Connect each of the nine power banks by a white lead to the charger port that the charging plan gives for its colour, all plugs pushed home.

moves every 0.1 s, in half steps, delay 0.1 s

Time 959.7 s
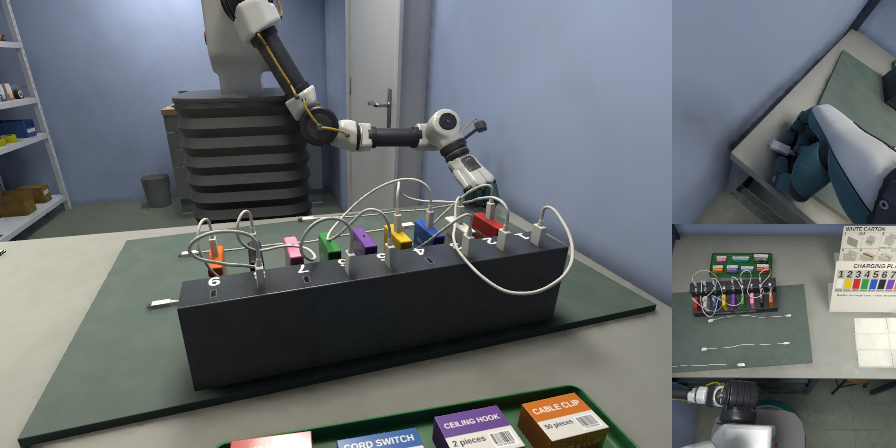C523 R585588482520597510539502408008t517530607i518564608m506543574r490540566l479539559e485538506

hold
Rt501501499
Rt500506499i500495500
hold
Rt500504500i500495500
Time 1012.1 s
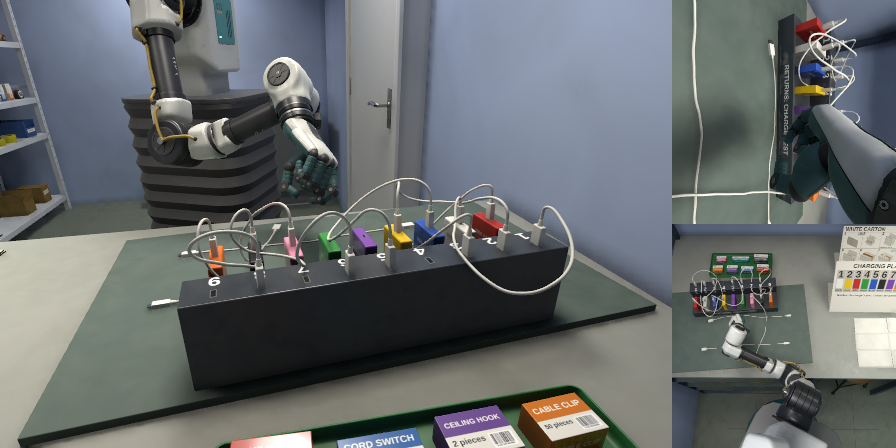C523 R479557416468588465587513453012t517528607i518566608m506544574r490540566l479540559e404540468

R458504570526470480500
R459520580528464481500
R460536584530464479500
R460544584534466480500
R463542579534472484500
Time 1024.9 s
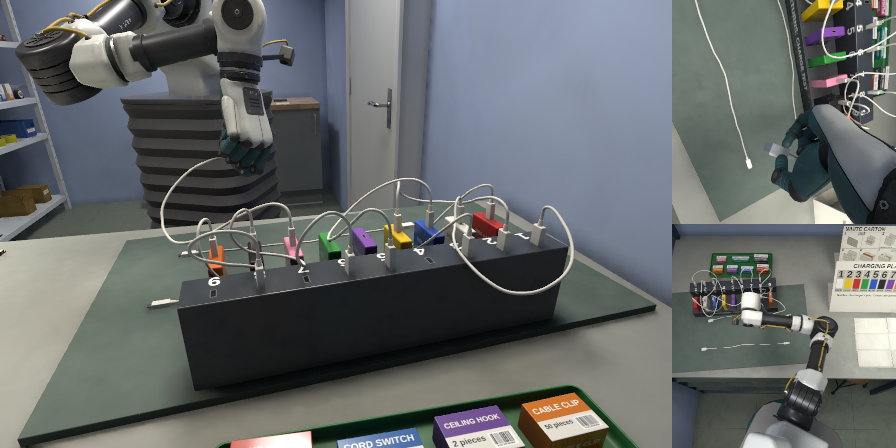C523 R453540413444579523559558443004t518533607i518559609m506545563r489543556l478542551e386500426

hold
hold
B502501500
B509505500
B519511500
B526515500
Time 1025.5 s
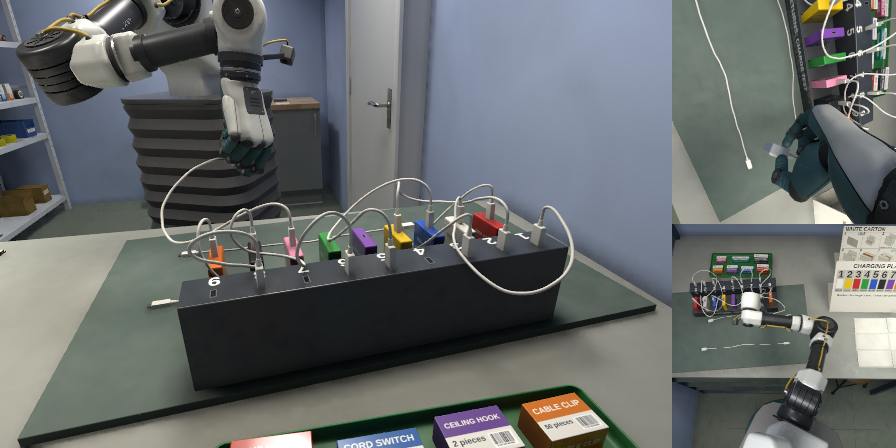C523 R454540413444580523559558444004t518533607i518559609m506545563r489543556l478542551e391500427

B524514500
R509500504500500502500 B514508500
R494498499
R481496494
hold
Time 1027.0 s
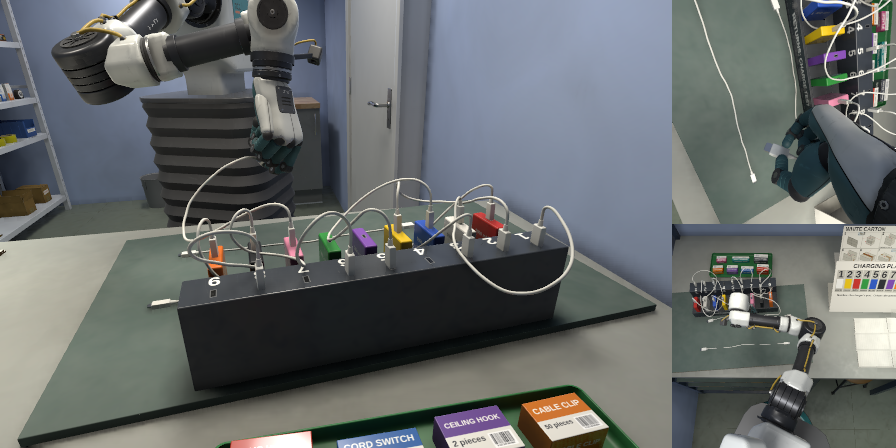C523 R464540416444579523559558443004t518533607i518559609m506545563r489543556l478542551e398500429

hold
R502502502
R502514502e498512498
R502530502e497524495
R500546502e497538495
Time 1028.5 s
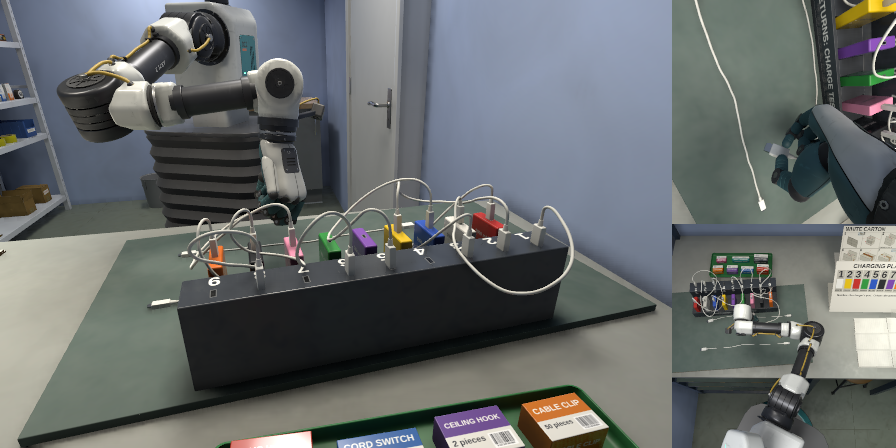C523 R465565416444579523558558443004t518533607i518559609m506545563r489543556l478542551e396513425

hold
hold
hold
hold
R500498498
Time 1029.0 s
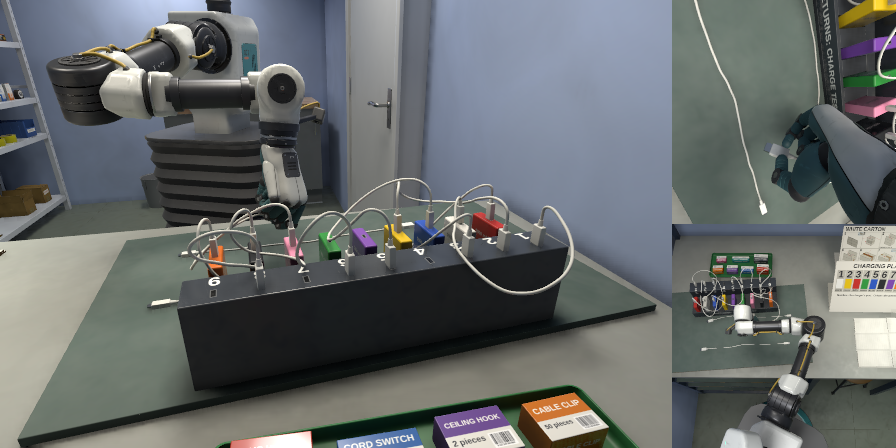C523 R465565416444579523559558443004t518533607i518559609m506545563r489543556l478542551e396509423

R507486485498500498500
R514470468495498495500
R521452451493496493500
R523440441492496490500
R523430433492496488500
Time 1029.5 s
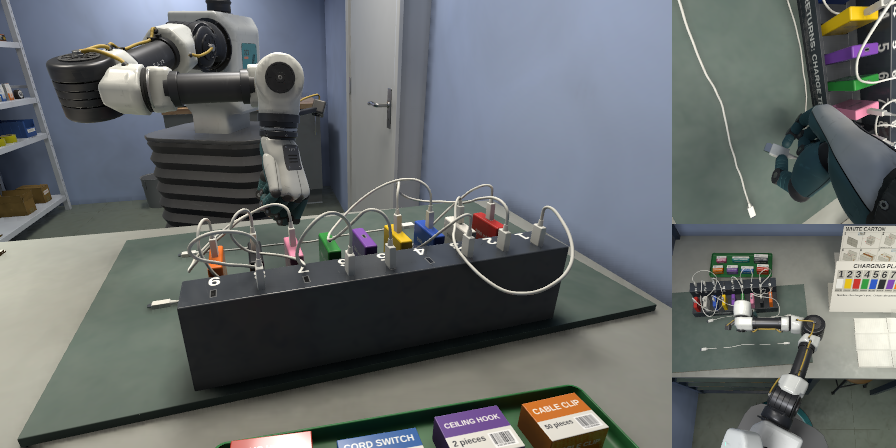C523 R468559408447582520562554443004t518533607i518559609m506545563r489543556l478542551e398508423

R520420426492496488500
R514414425494496489500
R507414428494496489500
R499410427492498488500
R491414427488502490500
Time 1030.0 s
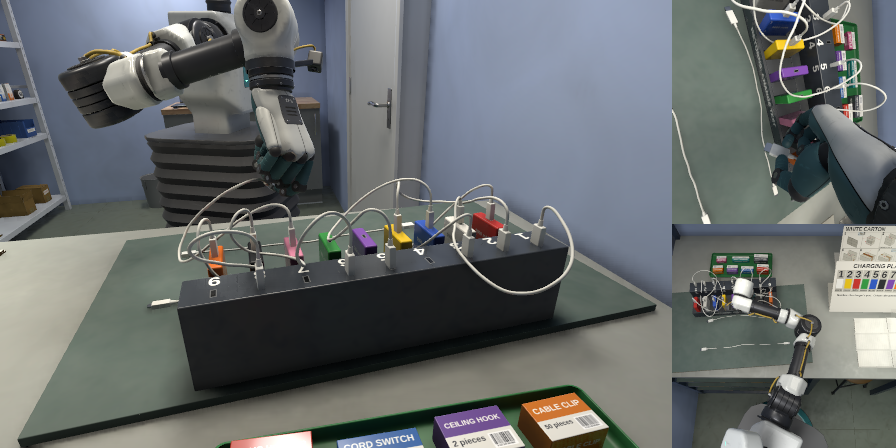C523 R472539389455588513568544442004t518533607i518559609m506545563r489543556l478542551e405509422

R482424423479512492500
R474434422470524496500
R469446427465532500500
R466452433461536501500
R463456436461536501500
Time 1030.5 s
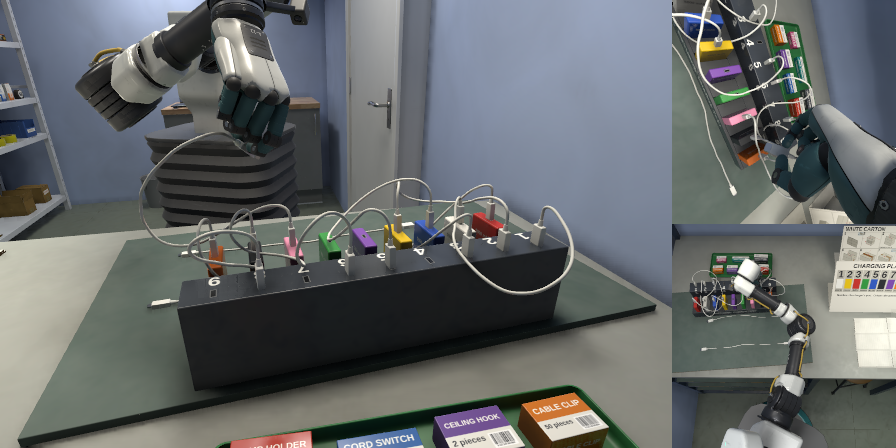C523 R466523369460592501559526423004t518533607i518559609m506545563r489543556l478542551e411511422

R461464436461536501500
R468494431463534501500
R479532427467530502500
R491566431475520503500
R499586443480512507500
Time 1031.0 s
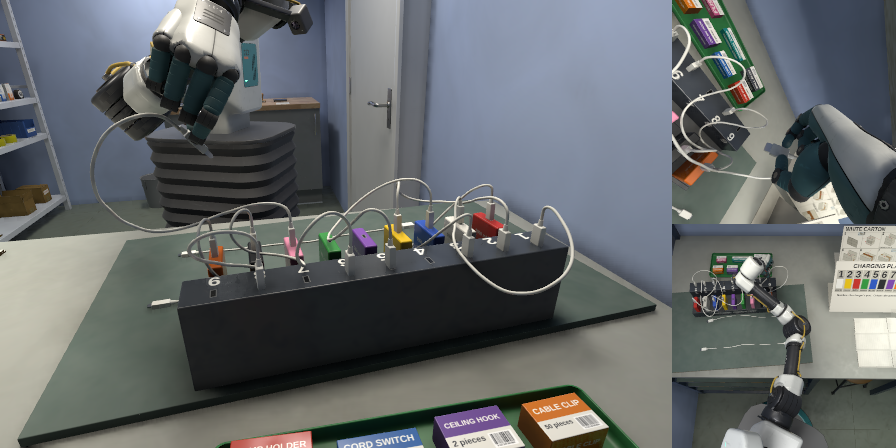C523 R459522350458589486533501406004t518533607i518559609m506545563r489543556l478542551e416517424

R501586462487506506500
R500578478
R500560490496500501500
R499550496
R500538500t504526482i506476482
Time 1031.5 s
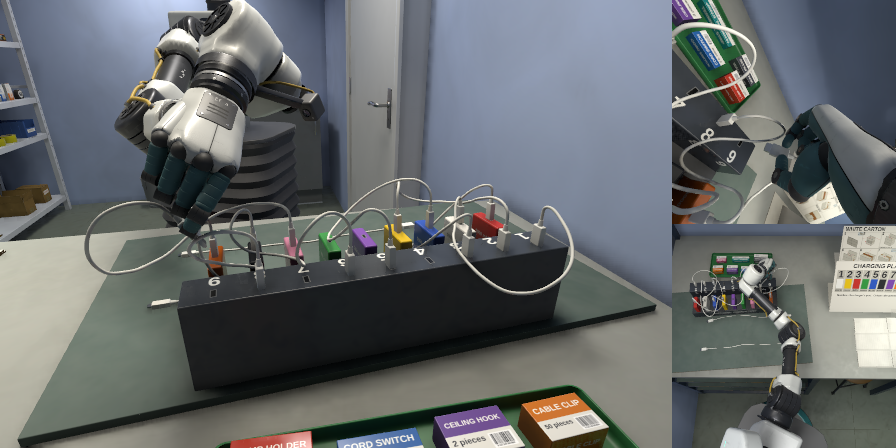C523 R459541342454587481529495405004t517533607i518559609m506545563r489543556l478542551e418526428

R500528502
R500514502
hold
hold
hold
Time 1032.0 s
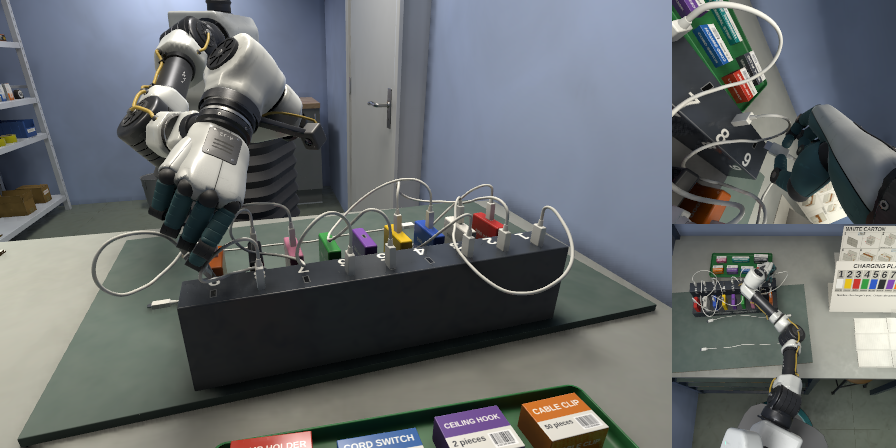C523 R459547341454587481530494405004t519533608i518558609m506545563r489543556l478542551e418527428

hold
hold
R497494504
R495494503
hold
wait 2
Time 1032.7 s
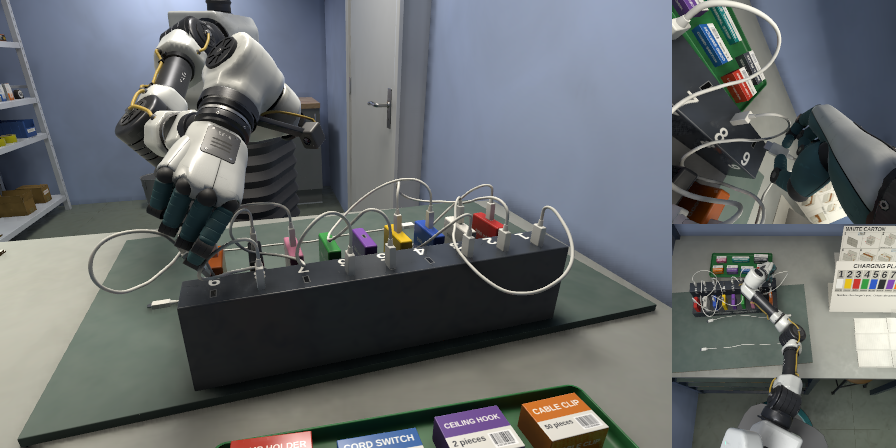C523 R458546341454587481530494405004t519533608i518558609m506545563r489543556l478542551e417527428

R502496502500500508500
R504496503499500516500
R509498504498500524500
R509498504498498530500
R512498502500498535500
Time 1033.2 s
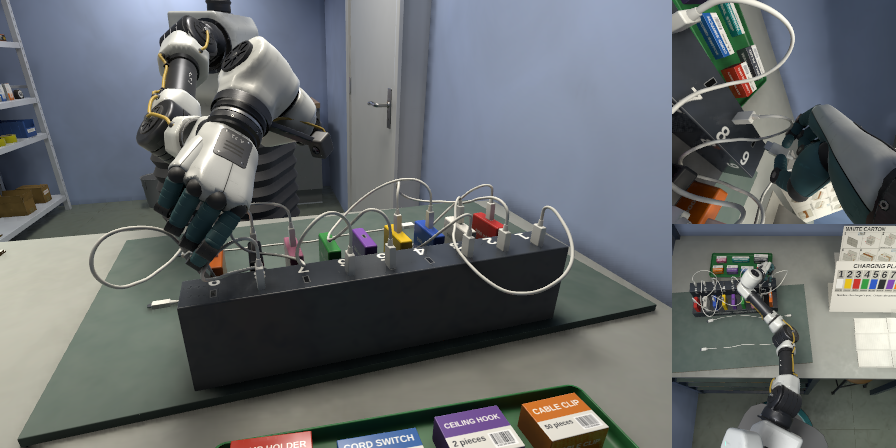C523 R459546341442579480530499405004t519533608i518558609m506545563r489543556l478542551e428530431

R512498502499498538500
R513498505497498540500
R511500504497498538500
R509504504496500534500
R506510503497500528500
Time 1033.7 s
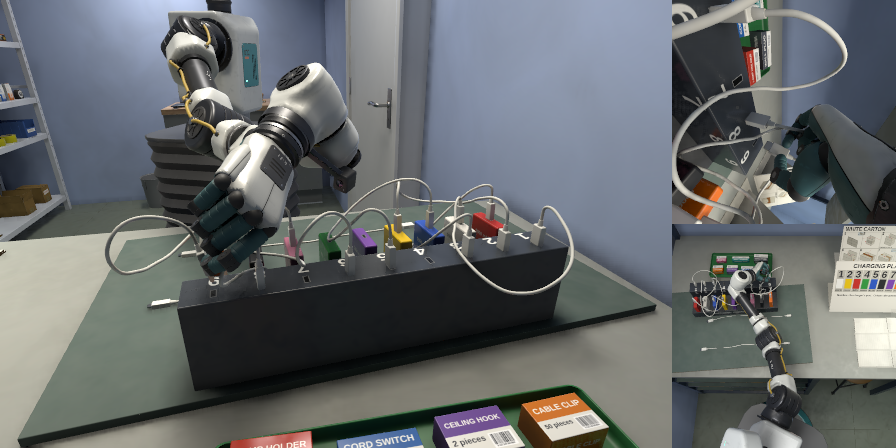C523 R462546341420556479530508405004t519533608i518558609m506545563r489543556l478542551e445528436

R505512505496500520500
R501508504495500513500
R499502506
hold
R497496504500498500500
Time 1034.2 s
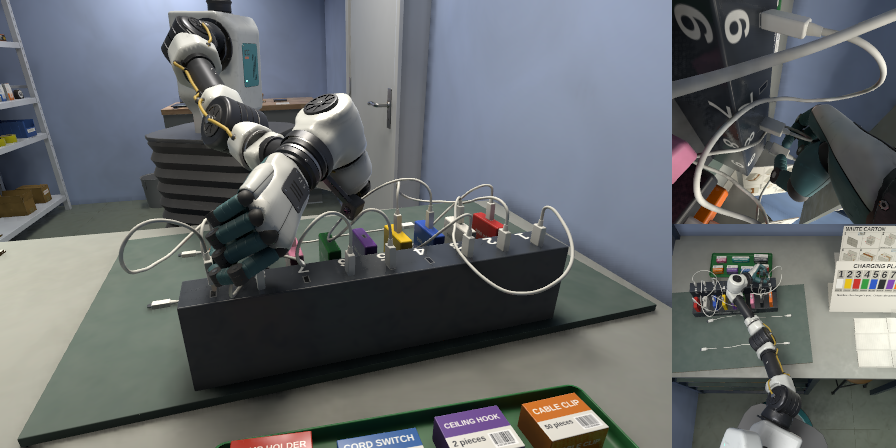C523 R463548341414547478529509405004t519533608i518558609m506545563r489543556l478542551e449528438

hold
R497496504
hold
R497498504
R495500503
R495502503
hold
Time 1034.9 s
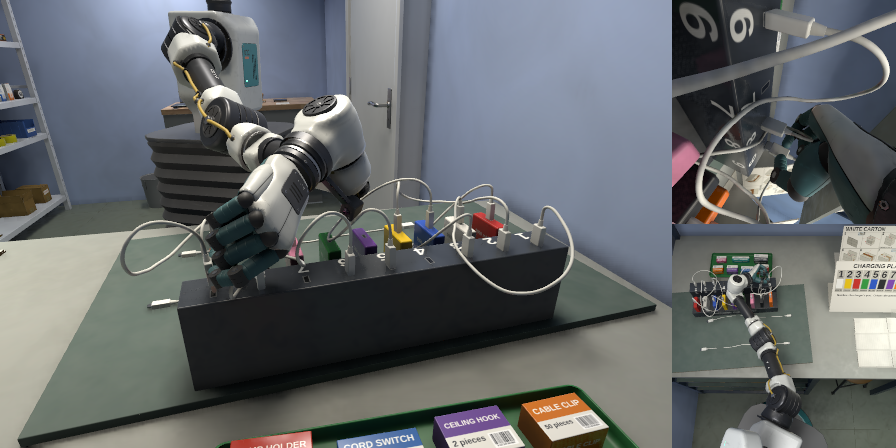C523 R462549341415547477530509405004t519533608i518558609m506545563r489543556l478542551e449529438

R497500504
hold
R497500504
hold
hold
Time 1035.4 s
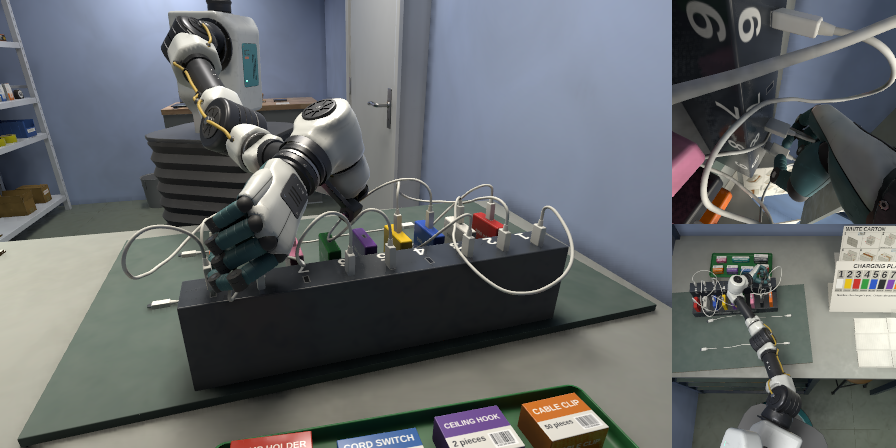C523 R462550341415547477530509405004t519533608i518558609m506545563r489543556l478542551e449529438

R499498504
hold
hold
hold
R497498506
R497500506498500500500
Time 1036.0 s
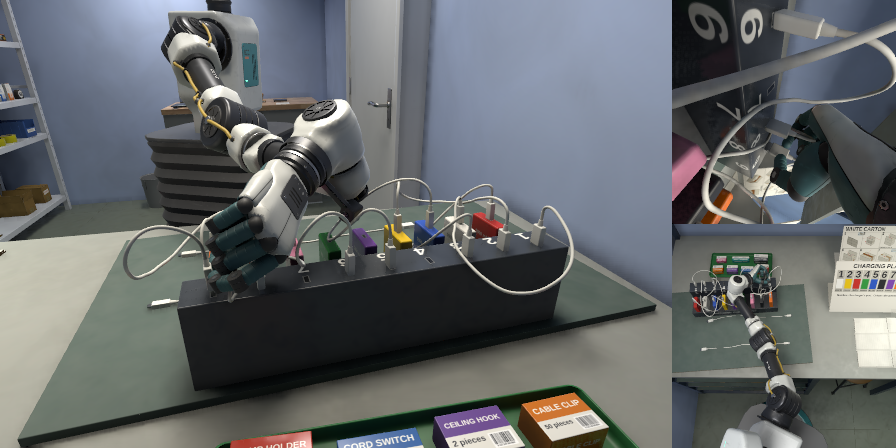C523 R462550341415547477530509405004t519533608i518558609m506545563r489543556l478542551e449529438

R497500506496502499500
hold
R497500504496500499500
R497502504
hold
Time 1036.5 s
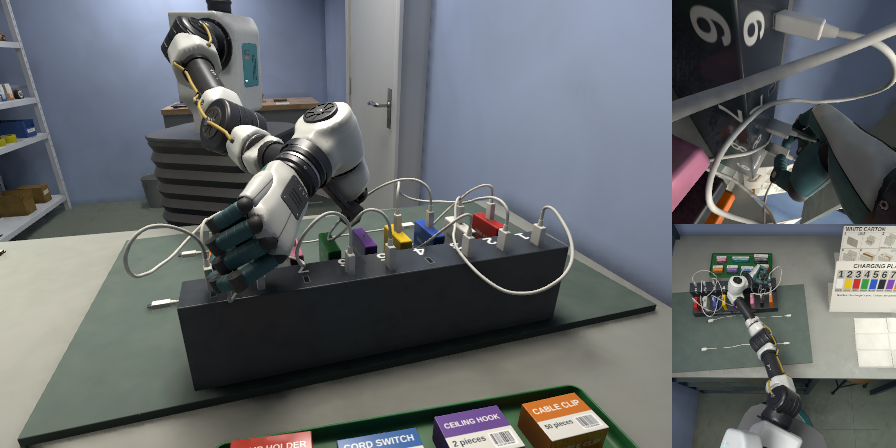C523 R462550341415547476530506405004t519533608i518558609m506545563r489543556l478542551e448530439

hold
R497502504502500500500
R497504504
R497506504504500501500
hold
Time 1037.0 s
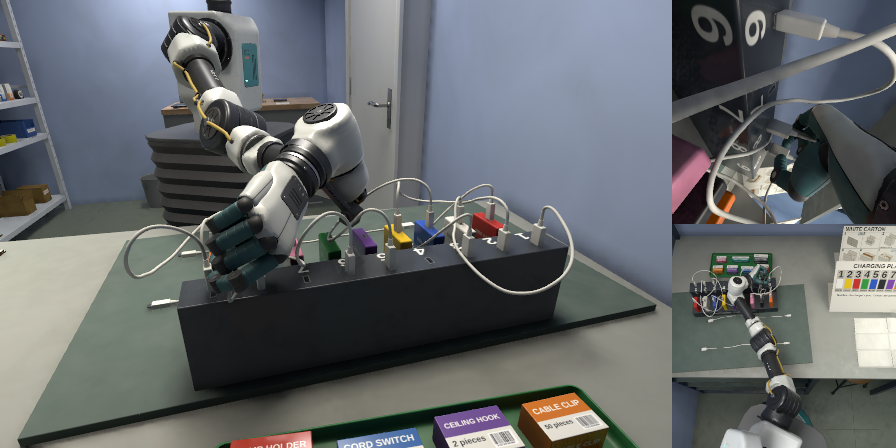C523 R462550341415547477530506405004t519533608i518558609m506545563r489543556l478542551e449529439

hold
hold
hold
R497506504
hold
hold
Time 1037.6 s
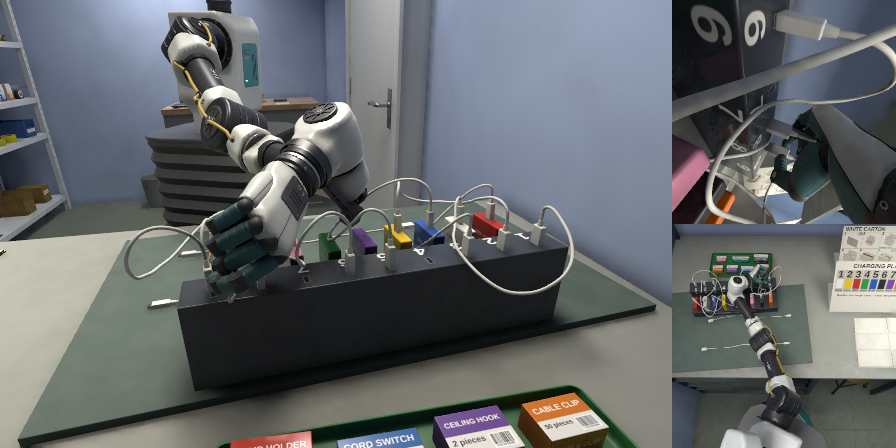C523 R462550341415547477529507405004t519533608i518559609m506545563r489543556l478542551e449529439

hold
hold
R497506504502498500500
R497506504502494500500
R497506506502494500500
R497506506500494500500
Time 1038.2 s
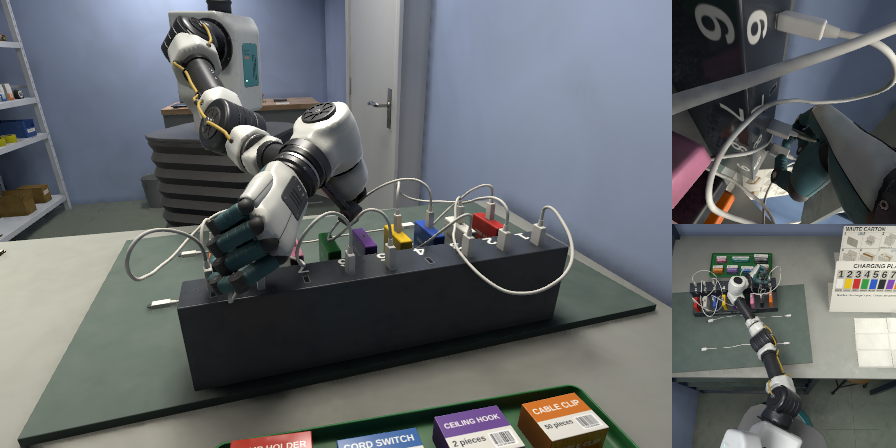C523 R462551341415547475532508406004t519533608i518559609m506545563r489543556l478542551e448530439

hold
hold
hold
hold
hold
R497506504502502500500
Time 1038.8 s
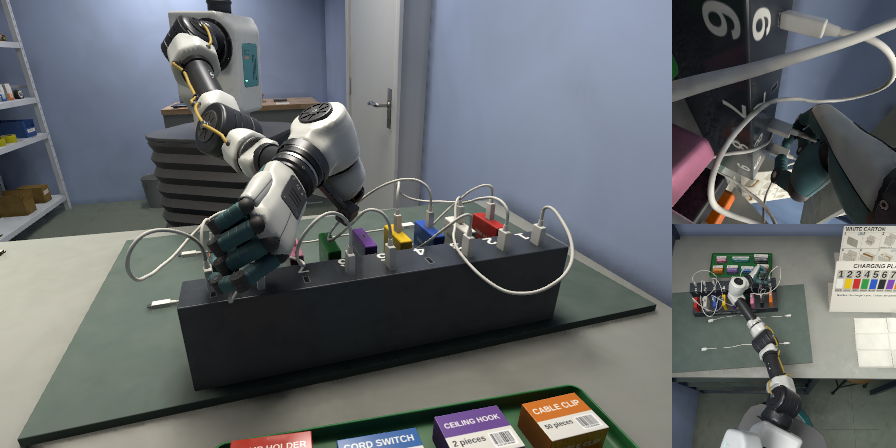C523 R462551341416547474533507406004t519533607i518559609m506545563r489543556l478542551e447531439

R497506504502506500500
R497508504502510500500
R497506504500512500500
R497506504500510500500
R497504504
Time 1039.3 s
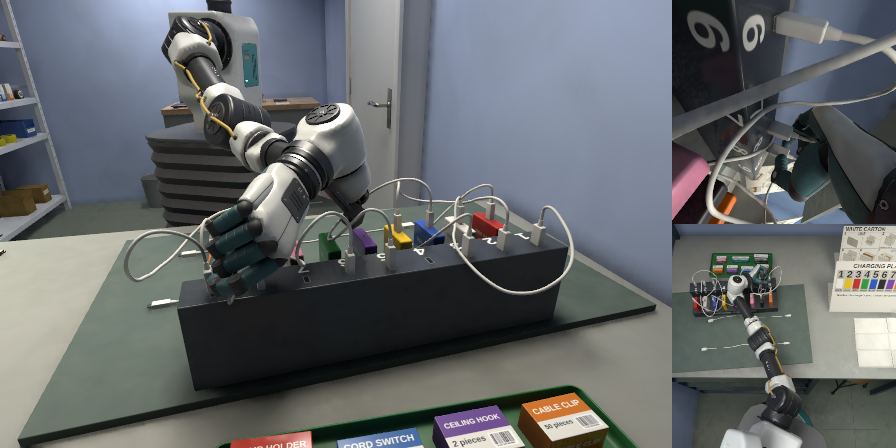C523 R462551341414547480526507404004t518533607i518559609m506545563r489543556l478542551e452526439

hold
R497506506
hold
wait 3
R497498504
hold
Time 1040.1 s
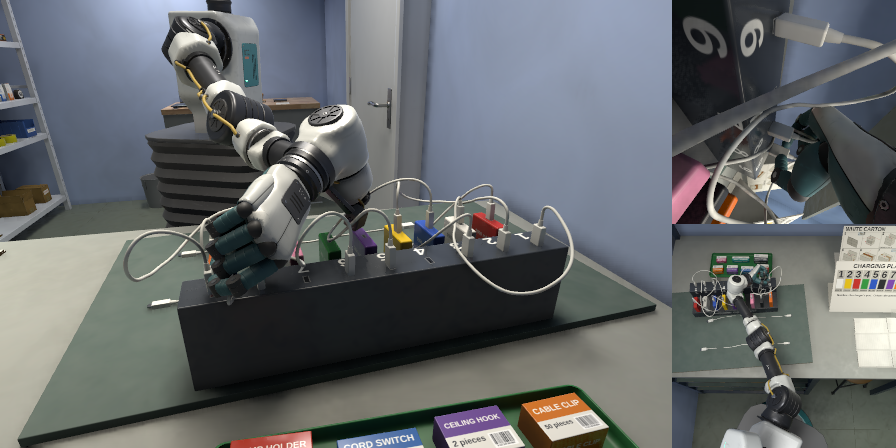C523 R462551341414547481526507404004t519533608i518559609m506545563r489543556l478542551e452526439

Rt501520488i504482487m500500502r500500502l501499501
Rt500507495i501495495m500499507r500499503l501498505
Rt499497500i499506498m500499507r501498508l500499506
Rt499495499i499507498m500500506r500499505l501498507
Rt499494500i499507499m500501504
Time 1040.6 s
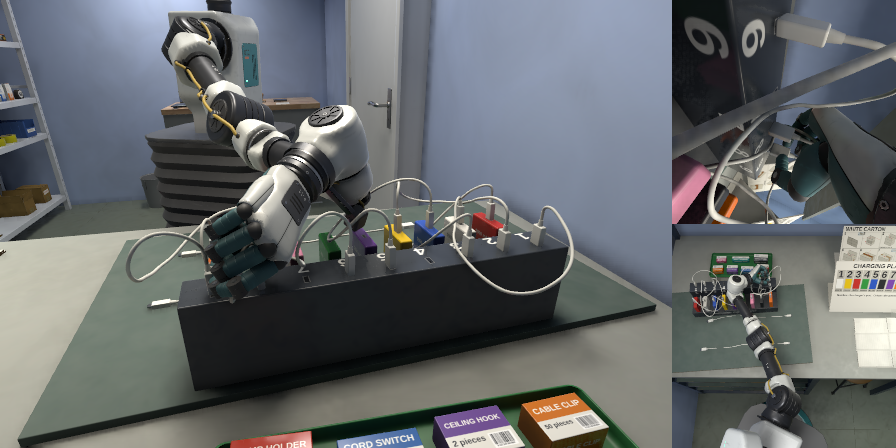C523 R462552341414547481526508404007t518531607i518563607m506544570r490541562l478540557e452526439

R497494506500500500500i500504500m500500502r500500502
R497494506t500499500i500501501m500500504r500500502l500500501
Ri500499501r500500502
Rm500500502r500500502
Ri500499500
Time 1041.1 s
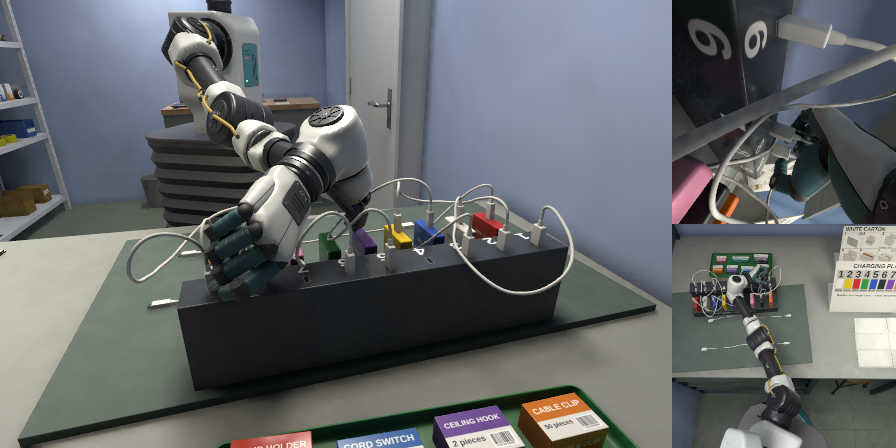C523 R462552341414547481525508404011t517528606i517566608m506544574r490540566l478539559e452526439

Rr500499501
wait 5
R495496505
hold
hold
hold
R497480504
R497466504498500500500
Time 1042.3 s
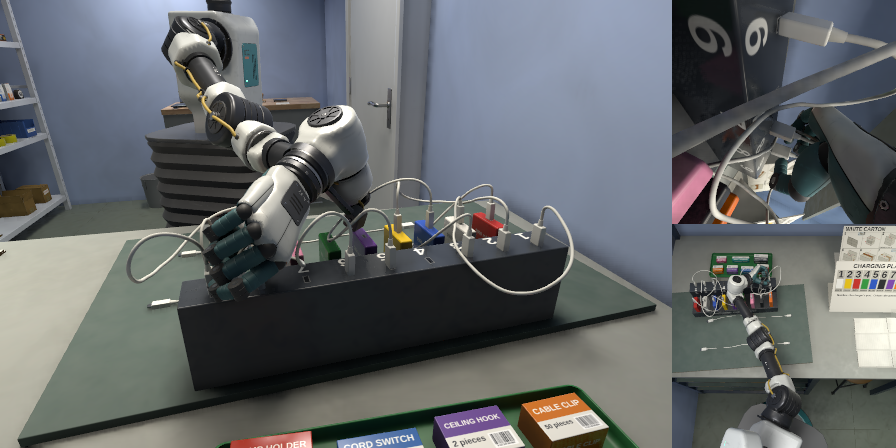C523 R462551341414547481526508404011t517528606i517566608m506544574r490540566l478539559e452526439

R491468502
R487486502
R487494502
hold
hold
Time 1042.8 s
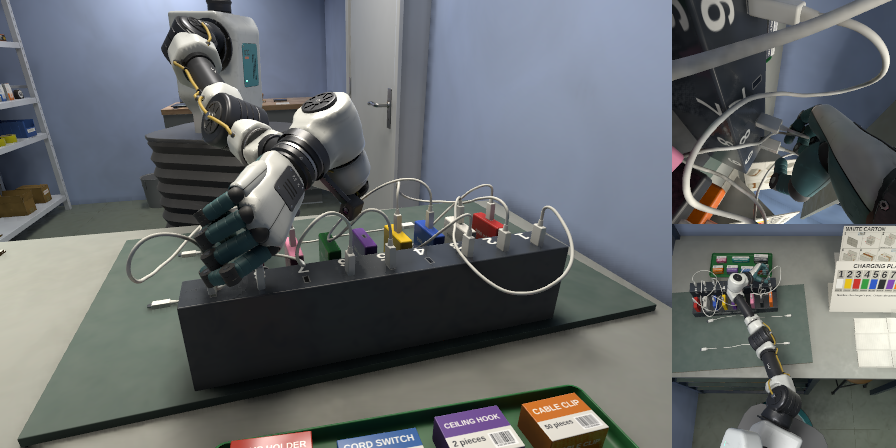C523 R461547341414547481526507404011t517528606i518566608m506544574r490540566l478539559e450527438

hold
R499496506t500505500i500495500
hold
Ri501495500
Ri501494500
Rt500501500i501495500
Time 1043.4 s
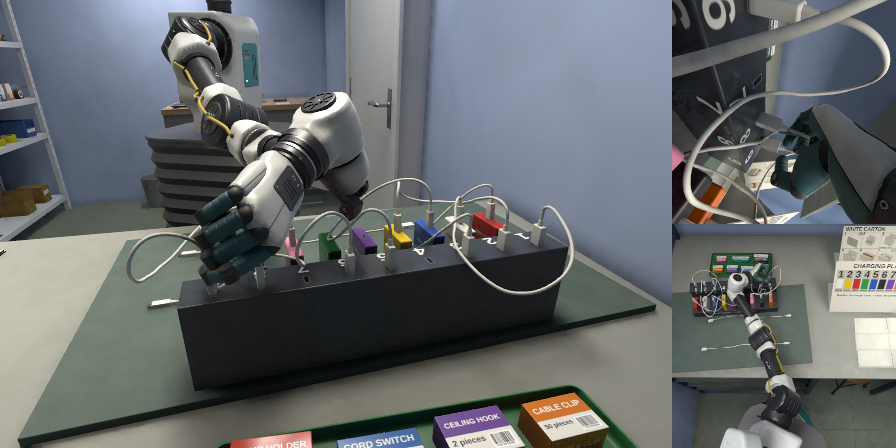C523 R461547341414547481526507404004t517533607i518561608m506544574r490540566l478539559e450527438

Rt500498500i500495500
Rt500496500i500494500
hold
Rt500502499i500499498
R497498504t501506498i501497497m500500498r500500498l501500499
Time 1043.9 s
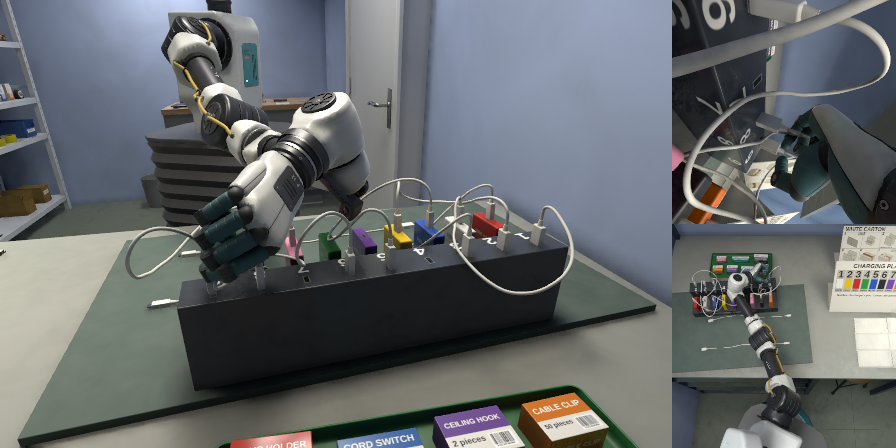C523 R461547341414547481526507404004t517530606i519554609m506544574r490540566l478539559e450527438

R497502504t501509497i501495496m500500497r500500497l501500497
R499508506t501507497i501494497m500500497r500500497
R499512506t500506498m500500497r500500497
R497518506i501495498m500500497r500500497l501501497
R497522504i501494498m500500497
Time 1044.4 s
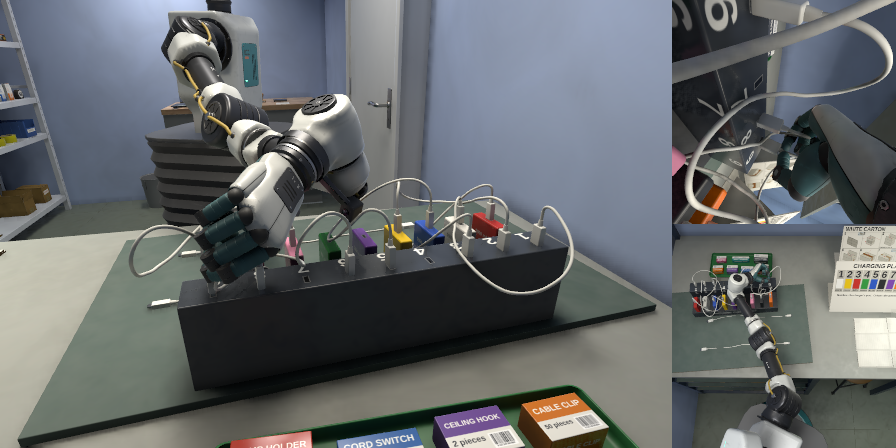C523 R461548341414547480525506403000t518537605i519553607m507544571r490540562l479539556e450527438

R497522504m500500497r500500497
R499524506t501505498m500500497r500501497l500500498
R499526506m500500497l500500498
R499530506m500500497r500501498
Rm500500497r500501498l500501499
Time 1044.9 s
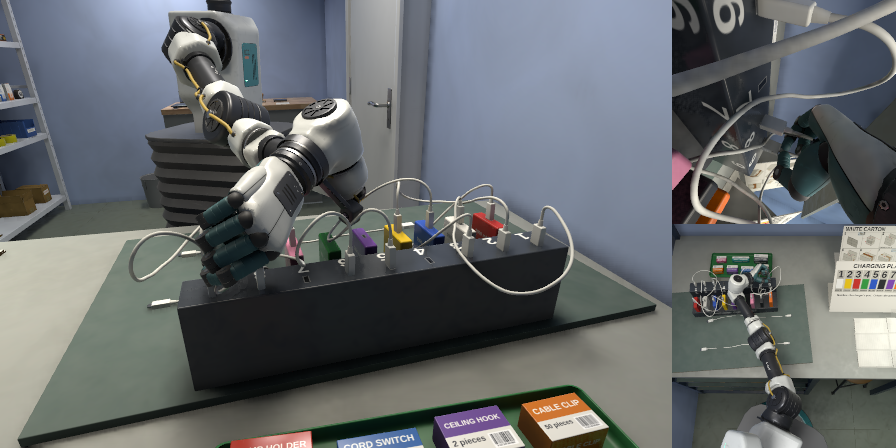C523 R461549341414547480525505403000t518537605i519553607m507544566r490541558l479540553e451526438

R499532506
hold
Rm500501499r499501499l500501499
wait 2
R500504502502500500500
R499506506504500503500
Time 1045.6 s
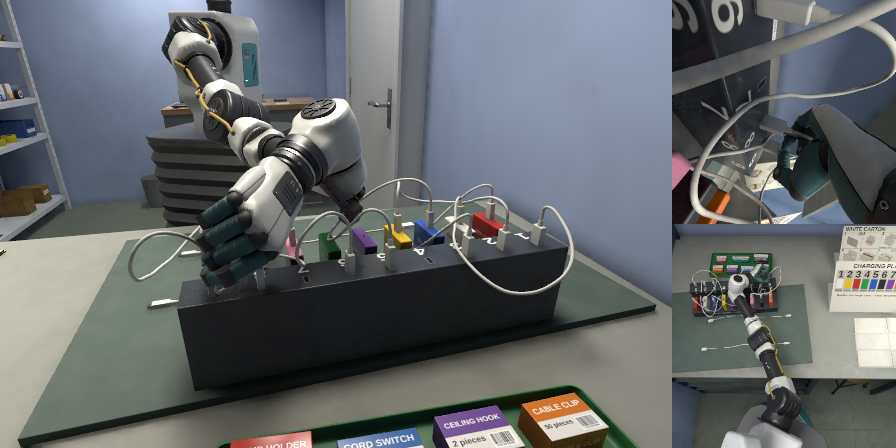C523 R461549341415548480525505403000t518537605i519553607m507545563r490542556l478542551e451526438

R499502506
R499496508i501494497r500501499
R499494508t500502499i500499498m500500502r500500501l500499501
Rt500496501i499508500m500499504r500499504l500499503
Rt500492502i498514501m500497508r500498509l501497506
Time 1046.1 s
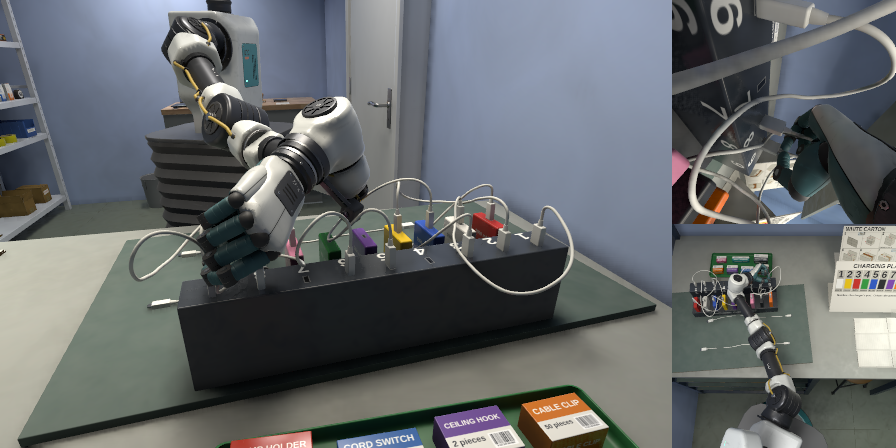C523 R461549341414547481525507404000t518536605i519554607m507545564r490542557l478541552e450527438

R497494506t500491502i498514501m499499509l501498507
Rt500493502
Rt500497500i500503500m500501504r500500502
Rr500500501l500500501
Rm500500501r500500501
hold
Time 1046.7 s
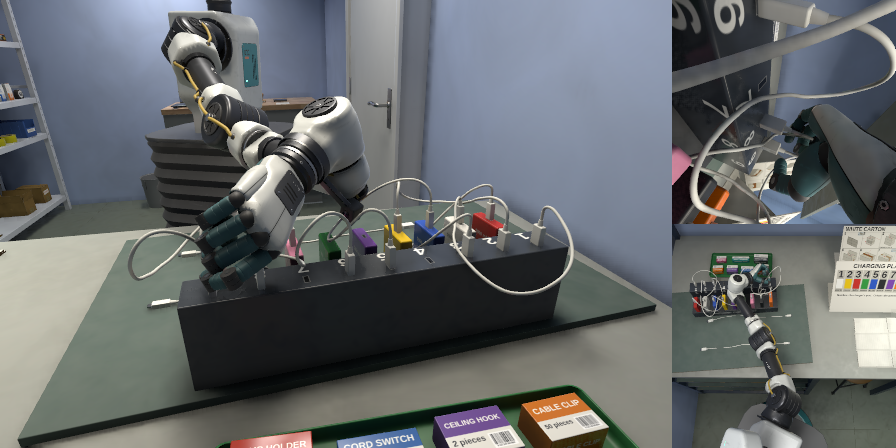C523 R461549341414547481525507404013t518527607i518567608m506543574r490540566l478539559e450527438

hold
R505482505t500502499i500498499
R513468507t500504498i500496498m500500498r500500499l501501499
R524452511498500498500t500501499i500499499m501500500r501500500l501500500
R528442513t500503499i500497499m500500499r500500499l500501499
R530426516t500505499i501495499m500500497r500500497l500500497
R527412519i501494498l501500497
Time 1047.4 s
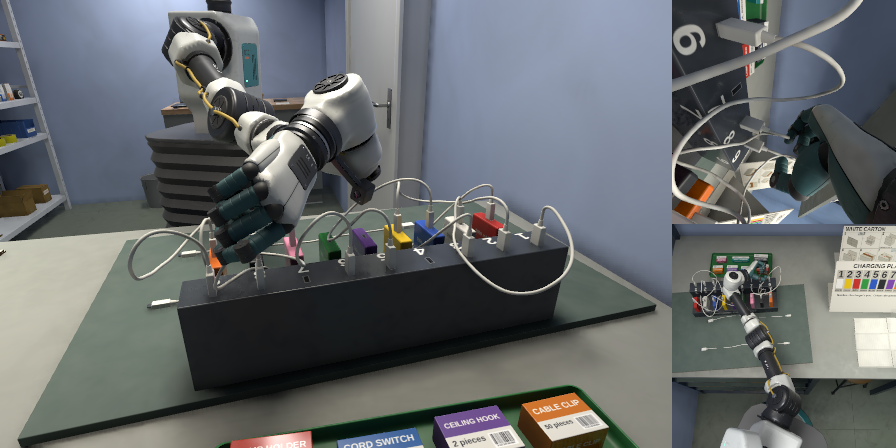C523 R466539342414547480525506403008t518530605i518564607m506543573r490540565l479539559e455521438

R519400530500498502500t500499501i500501501m500500502r500500501l500500502
R507396540502494502500i499503502m500500502r500500502l500500502
R492414551501488504500i499503502l500500502
R483436560503484505500m500500501r500500501l500500501
R483460568505476507500r500500501
